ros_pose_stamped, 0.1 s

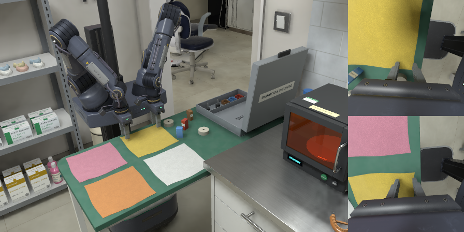R 350 -130 24, 0 0 -100, -100 0 0, 35. L 349 36 25, 0 0 -100, -100 -1 0, 35. Base. Camera 1568 -577 804, -76 44 -48, 54 84 -6
right_pose: {position: {x: 0.3500, y: -0.1301, z: 0.0240}, orientation: {x: -0.709, y: 0.706, z: -0.002, w: 0.001}}
right_gripper: {position: 0.0349}
left_pose: {position: {x: 0.3492, y: 0.0362, z: 0.0245}, orientation: {x: -0.709, y: 0.705, z: -0.001, w: 0.000}}
left_gripper: {position: 0.0351}
base: {forward: 0.0000, left: 0.0000, turn_left: 0.000}

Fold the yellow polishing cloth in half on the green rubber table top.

right_pose: {position: {x: 0.3504, y: -0.1296, z: 0.0183}, orientation: {x: -0.709, y: 0.706, z: -0.002, w: 0.001}}
left_pose: {position: {x: 0.3489, y: 0.0361, z: 0.0179}, orientation: {x: -0.709, y: 0.705, z: -0.001, w: 0.001}}
base: {forward: -0.0002, left: 0.0001, turn_left: 0.000}
